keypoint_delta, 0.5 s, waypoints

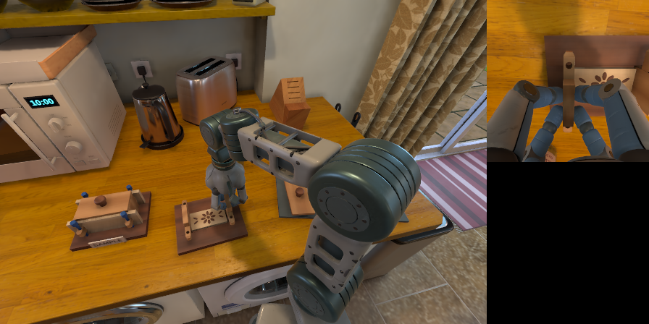R -48 526 367, 0 100 1, -88 0 48, 18, tips 0 -18 157, 21 0 157, 0 20 157, -18 0 156. Base. Head 21 45. Camera 624, 0 71 71, 100 0 0

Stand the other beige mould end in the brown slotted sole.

R502513493485500515511499501t501523487i465500477m503465477r532500478 B500500500
